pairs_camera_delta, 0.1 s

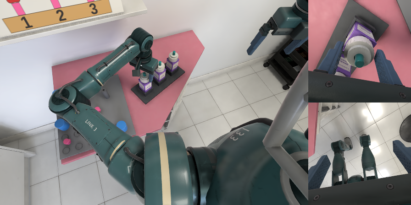R 358 -163 469, -1 44 90, 100 -3 3, 110. L -43 -119 698, -1 44 90, -88 -44 20, 55. Base. Camera 705, 1 -44 -90

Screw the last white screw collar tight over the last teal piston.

R: position x=+0 y=+0 z=+0 | L: position x=+0 y=+0 z=-1 rotation rx=+0.2 ry=+0.4 rz=+0.2 grip=+6 | base forward=+0 left=+0 turn_left=+0.0
